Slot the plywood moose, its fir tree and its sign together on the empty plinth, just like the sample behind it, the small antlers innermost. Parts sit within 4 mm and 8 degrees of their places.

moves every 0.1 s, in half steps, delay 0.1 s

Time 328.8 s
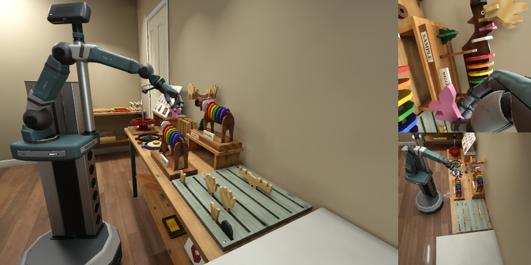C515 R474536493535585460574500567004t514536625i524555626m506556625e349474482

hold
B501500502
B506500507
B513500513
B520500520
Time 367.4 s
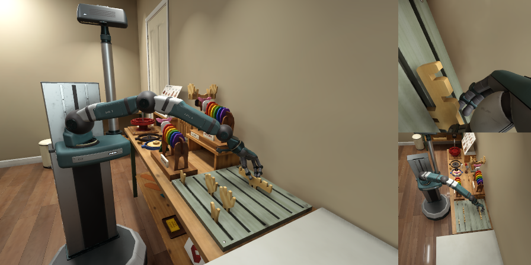C515 R565603444523587456588501548023t515528625i524566626m506567625e446525458

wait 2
R500500500
Rt501506500i500494500m500495500
hold
Rt500506500i500494500m500495500
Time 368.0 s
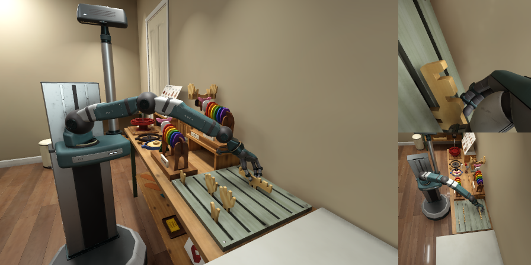C515 R565603444523587456588501548018t515530625i524563626m506564625e446525458

Rt500506500i500494500m500495500
Rt500505500i500494500m500495500
Rt500506500i500493500m500495500
Rt500501499i499498499m500494499
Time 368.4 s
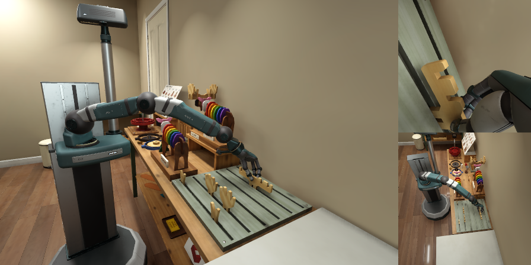C515 R565603444523587456588501548007t515536625i525557626m506558626e446525458

Rt500504499i499496499m500499500
Rt501509497i499495498m500498499
Rt501513496i499494498m500497498
Rt501514495i498493497m499495497
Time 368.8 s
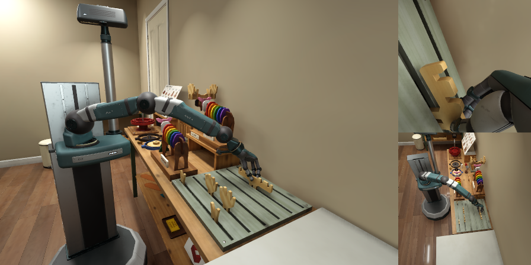C515 R565603444523587456588501548005t515536625i525555626m507557626e446525458

Rt501513496
hold
hold
hold
hold
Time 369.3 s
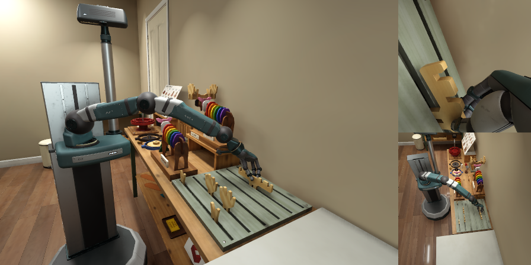C515 R565603444523587456588501548004t515537625i524555626m506556625e446525458

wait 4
R500488500
R500468500
R495442502
R488422508
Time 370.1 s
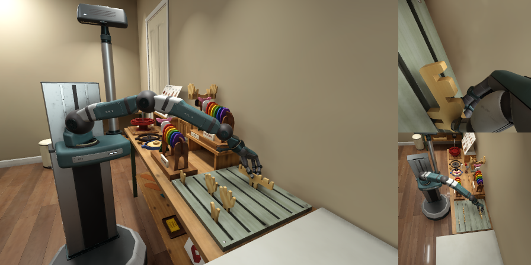C515 R565596444523587456588500548004t515537625i524555626m506556625e445521458

R478410519
R465406530500496500500
R457406535500496500500
R454406538500496500500
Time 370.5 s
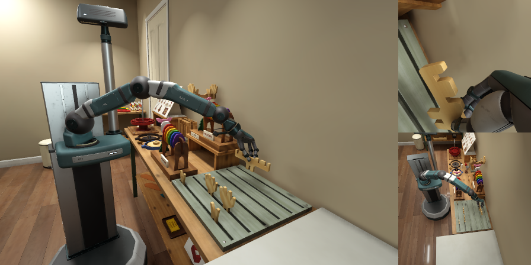C515 R558576450525587457587500550004t514537625i524555626m506556625e437504461

R454408538499494502500
R454410538499494502500
R454410538502496501500
R453410540502494501500
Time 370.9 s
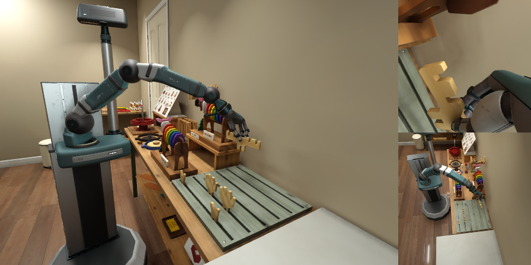C515 R548556459527587458585500553004t514537625i524555626m506557625e425489464

R454410543499494502500
R452412542499494502500
R447420551500492500500
R439436561500490500500
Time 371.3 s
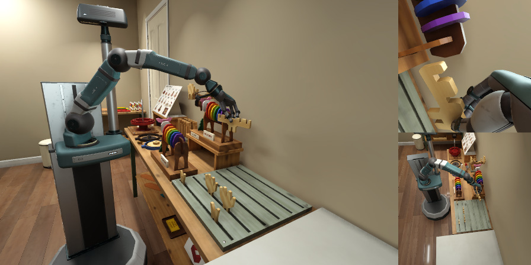C515 R537537469529587459581500558004t514537625i524555626m506557625e413478467

R435454572499488502500
R433474577501486503500
R431488583499484502500
R428496584500484500500
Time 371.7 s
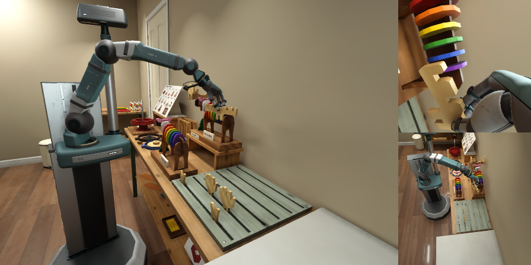C515 R523531485533587463575500567004t514537625i524555626m506557625e399471470

R429500587502482501500
R429504587501482503500
R431504588499482502500
R431502588500480500500
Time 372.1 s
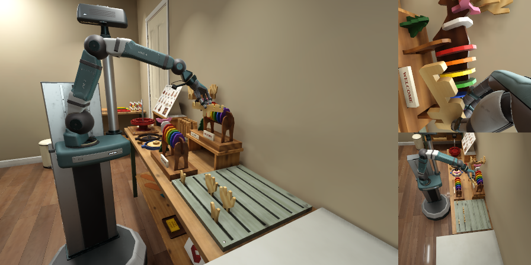C515 R508531503538587467565500576004t514537625i524555626m506557625e388467472

R429502587500480500500
R429504589502480501500
R429502589501478503500
R429502589499478502500
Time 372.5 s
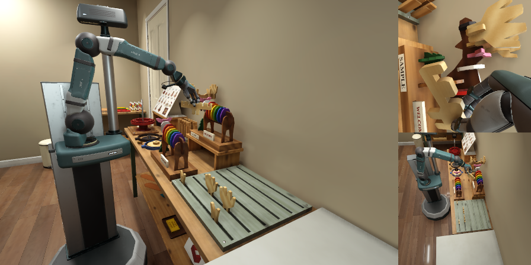C515 R493532522542587474552500585004t514537625i524555626m506557625e380466472

R429502589500478500500
R429504589502478501500
R433502584502478501500
R441502574500480500500
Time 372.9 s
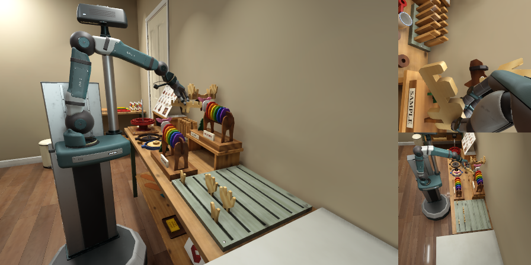C515 R478532540546587481537500593004t514537625i524555626m506557625e375465472

R457502552500486500500
R479500527
hold
hold
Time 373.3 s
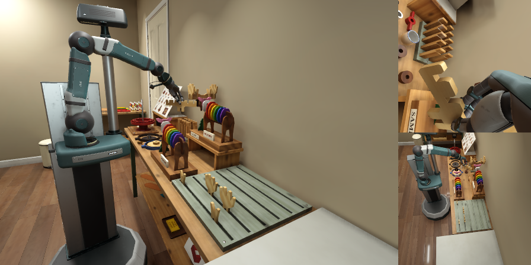C515 R473532546547587484531500595004t514537625i524555626m506557625e374465473

hold
hold
B500500499
B500500493
B500500483
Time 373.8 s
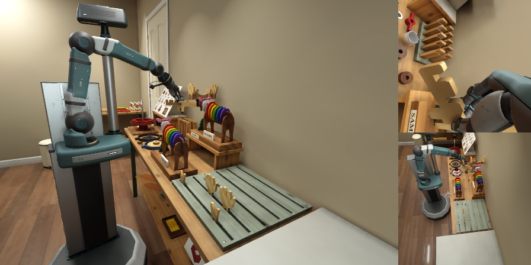C515 R473532546547587484531500595004t514537625i524555626m506557625e374465473

B500500470
R501500498 B500500458
B500500448
B500500440
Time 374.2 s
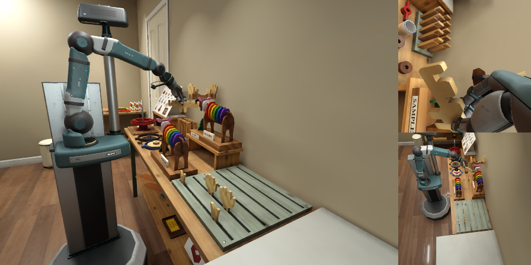C515 R479532534545587479541500591004t514537625i524555626m506557625e374465471

R499500498 B499500433
B499500428
B499500425
B500500424
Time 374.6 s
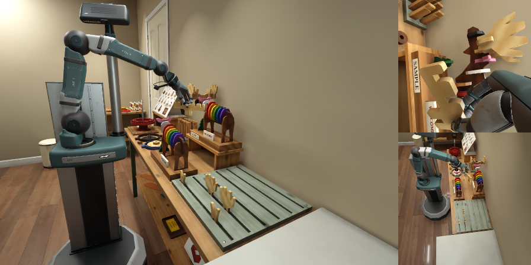C515 R488533507540587470559500581004t514537625i524555626m506557625e372465467

B500500425
B499500428
B499500435
B499500441
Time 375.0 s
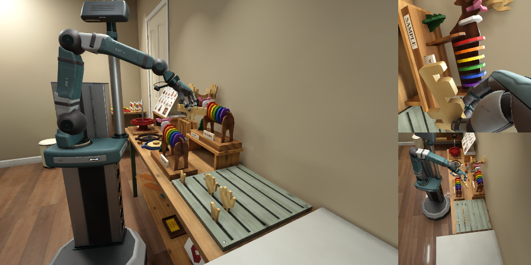C515 R492533476533587462576500566004t514537625i524555626m506557625e369465463

B499500450
B499500460
R501498502 B499500471
B499500484
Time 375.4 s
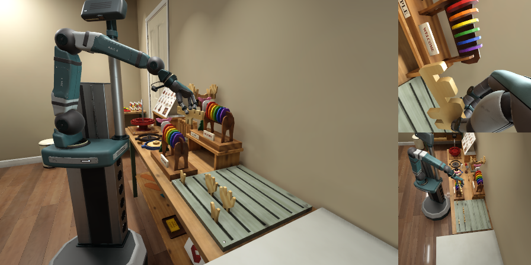C515 R490533457527587458584500554004t514537625i524555626m506557625e367465462

R501500502 B501500496
B506500507
B513500518
B521500530
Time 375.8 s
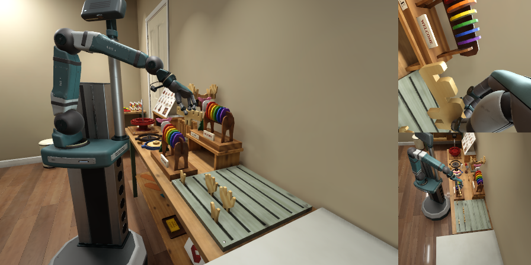C515 R490532455526587458585500553004t514537625i524555626m506557625e367465459

R500500500 B528501541
R501500502500500500500 B536502551
B542502558
B548503564
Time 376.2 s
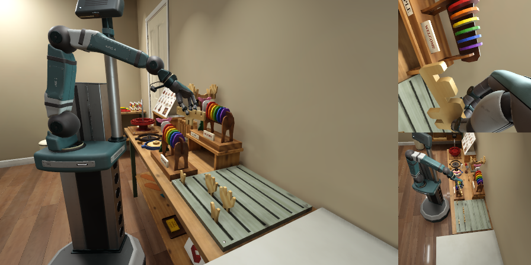C515 R492533457531587461578500563004t514537625i524555626m506557625e370465446

B553504572
B557505576
B561505578
B563506580
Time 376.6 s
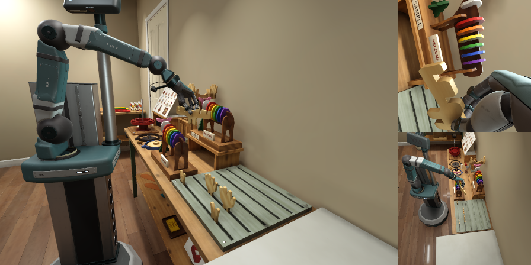C515 R494533462539587469563500578004t514537625i524555626m506557625e378465425

R500500500 B565506582
B566506581
B566506580
B564506578
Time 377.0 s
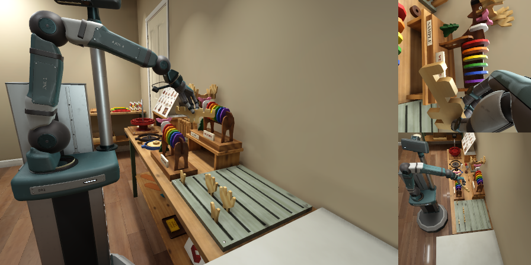C515 R496533468545587479542500591004t514537625i524555626m506557625e392465404

B561506573
B558505568
B554505563
B549504558
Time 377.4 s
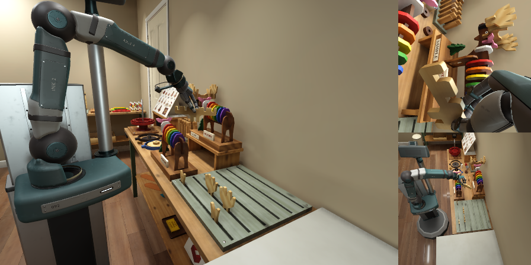C515 R497533474549587490520500598004t514537625i524555626m506557625e410465388

B544504550
B537503542
B530502534
R498498499 B523502524
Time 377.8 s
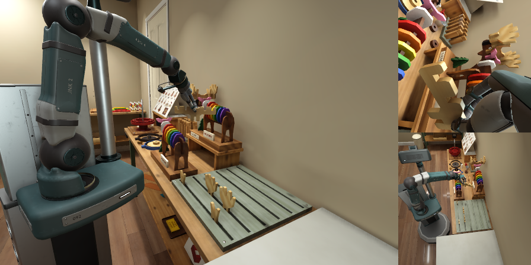C515 R496533478550587498504500600004t514537625i524555626m506557625e423465380

B516502516
R501500498 B508501507
B502501506
B499501517
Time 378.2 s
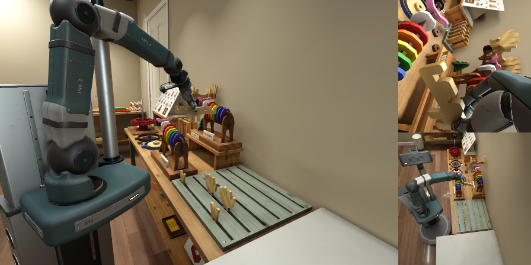C515 R497533478550587500500500600004t514537625i524555626m506557625e426465378

B499501534
R497498500 B500501550
B500501560
R499500501 B500501566
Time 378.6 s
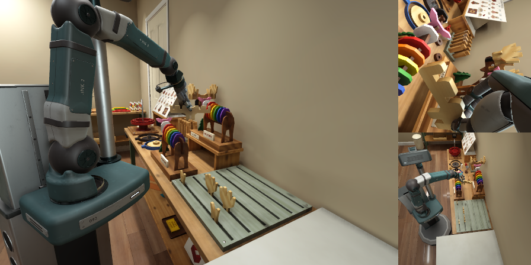C515 R485532488549587505489500599004t514537625i524555626m506557625e426465380

Rt503513496 B500501570
B499502571
B499502567
R499498498500500500500 B499502560
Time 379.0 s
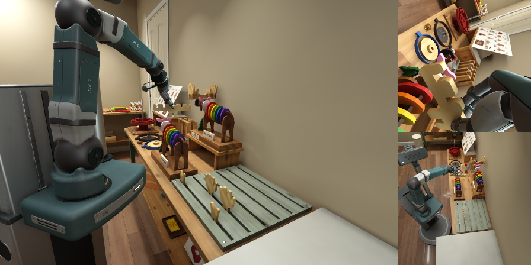C515 R460533502547587515469500595004t515537625i524555626m506557625e425465384

B499502549
B499502536
R502500499 B499502521
hold
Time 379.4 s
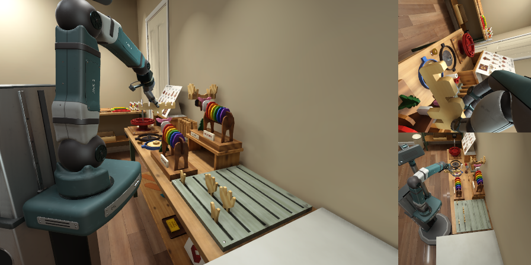C515 R442532508545587522456500590004t515537625i524555626m506557625e424465386

R502500499
hold
hold
R504498527 B500500500
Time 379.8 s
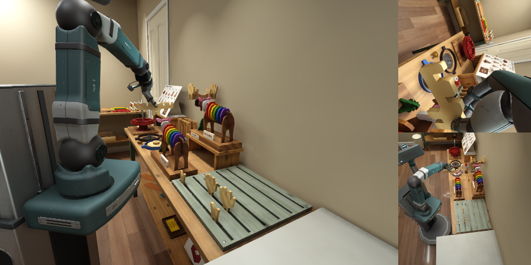C515 R442533508545587522456500590004t515537625i524555626m506557625e424465386

R507498557
R509502580
R510502591
R510510591
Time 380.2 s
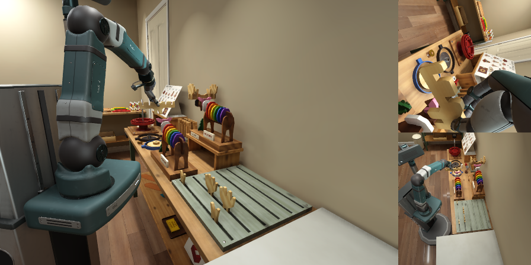C515 R444532521545587521456501590004t515537625i524555626m506557625e426468401

R509522584
R506534559
R503540530
R501526511
